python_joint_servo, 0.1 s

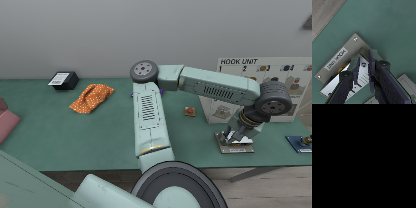R joints -37 95 79 131 79 95 108, 541 -170 846, 1 0 -100, 38 93 0, 14. Torso joints 599. Base. Head 22 50. Camera 227 29 1325, 60 24 -77, 37 -93 0
arm.servo_j([-0.652, 1.663, 1.387, 2.279, 1.386, 1.651, 1.884])
arm.gripper.move(0.014)
torso.move(0.599)
base.move(0.000, 0.000, 0.000)
head.move(0.384, 0.872)

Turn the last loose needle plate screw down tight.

arm.servo_j([-0.651, 1.704, 1.407, 2.270, 1.360, 1.607, 1.389])
head.move(0.383, 0.872)
